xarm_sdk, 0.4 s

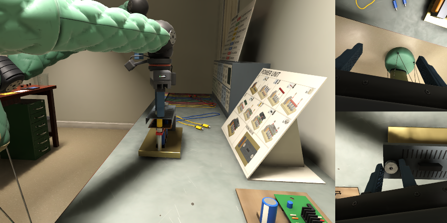R 793 -72 950, 0 0 -100, -20 98 0, 32. L 672 314 1105, 0 0 -100, 0 -100 0, 110. Camera 841 -711 1107, -4 97 -24, 100 4 1
right.set_servo_cartesian([793.4, -72.2, 949.8, -179.9, 0.0, -168.3])
right.set_gripper_position(248)
left.set_servo_cartesian([672.1, 314.3, 1104.5, 180.0, 0.2, 0.0])
left.set_gripper_position(850)

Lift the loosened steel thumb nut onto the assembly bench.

right.set_servo_cartesian([792.9, -73.0, 950.3, -179.8, 0.4, -219.3])
left.set_servo_cartesian([671.7, 314.3, 1104.9, 180.0, 0.1, 0.0])
